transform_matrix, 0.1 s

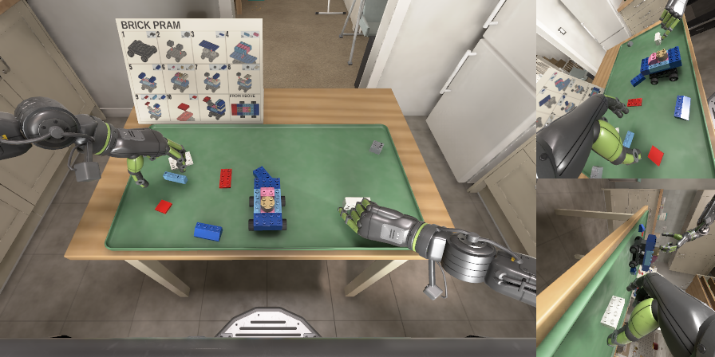R 378 -230 46, 82 0 -57, 0 100 0, 61, tips 15 -5 125, 15 98 126, 6 44 74, -10 40 66, -22 39 60. L 425 236 136, 0 0 -100, -57 82 0, 69, tips 15 -4 125, 24 -89 126, 6 -89 126, -10 -40 66, -22 -39 59. Base. Head 0 55. Camera 93 0 594, 57 0 -82, 0 -100 0
right matrix: -0.575 -0.003 0.818 0.378 0.002 1.000 0.005 -0.230 -0.818 0.004 -0.575 0.046; gripper: 0.061; thumb: 0.015 -0.005 0.125; index: 0.015 0.098 0.126; middle: 0.006 0.044 0.074; ring: -0.010 0.040 0.066; little: -0.022 0.039 0.060
left matrix: -0.822 -0.570 0.003 0.425 -0.570 0.822 0.005 0.236 -0.005 0.002 -1.000 0.136; gripper: 0.069; thumb: 0.015 -0.004 0.125; index: 0.024 -0.089 0.126; middle: 0.006 -0.089 0.126; ring: -0.010 -0.040 0.066; little: -0.022 -0.039 0.059
base: 0.000 0.000 0.000
head: 0.000 0.961

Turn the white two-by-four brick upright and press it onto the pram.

right matrix: -0.575 0.003 0.818 0.395 0.005 1.000 0.000 -0.229 -0.818 0.004 -0.576 0.035; gripper: 0.056; thumb: 0.015 -0.001 0.125; index: 0.015 0.094 0.125; middle: 0.007 0.043 0.073; little: -0.021 0.039 0.060
left matrix: -0.822 -0.570 0.003 0.426 -0.570 0.822 0.004 0.236 -0.005 0.002 -1.000 0.136; thumb: 0.015 -0.005 0.125; little: -0.021 -0.039 0.059
head: 0.002 0.960
